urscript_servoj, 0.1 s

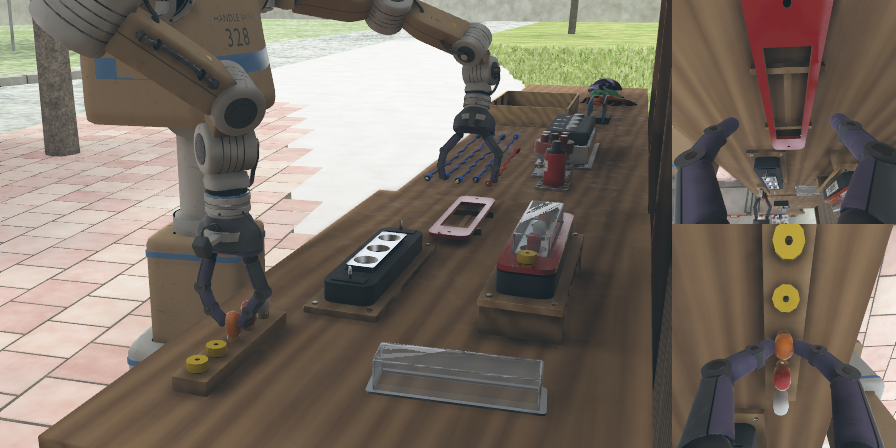R joints 84 79 -123 125 -56 -22 -42, 203 -424 56, 0 0 -100, -99 15 0, 15, tips 0 -16 145, 0 16 146. L joints 85 27 -131 36 -49 54 -74, 480 349 98, -6 -40 -91, 99 -15 0, 98, tips 0 58 146, 0 -57 147. Torso joints 641. Base. Camera 546 -1359 476, -20 94 -28, 98 21 0
servoj([1.4595, 1.3764, -2.1519, 2.1748, -0.9765, -0.3909, -0.7352]) # right
rq_move(224) # right
set_thumb([0.000, -0.016, 0.145]) # right
set_index([0.000, 0.016, 0.146]) # right
servoj([1.4883, 0.4776, -2.2904, 0.6329, -0.8620, 0.9376, -1.2866]) # left
rq_move(57) # left
set_thumb([0.000, 0.058, 0.146]) # left
set_index([0.000, -0.057, 0.147]) # left
set_torso([0.641])
set_base([0.000, 0.000, 0.0000])

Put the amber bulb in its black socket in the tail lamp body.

servoj([1.4602, 1.3749, -2.1511, 2.1804, -0.9797, -0.3934, -0.7281]) # right
rq_move(253) # right
set_thumb([0.000, -0.011, 0.144]) # right
set_index([0.000, 0.008, 0.144]) # right
set_thumb([0.000, 0.057, 0.147]) # left
set_base([0.000, 0.000, -0.0001])
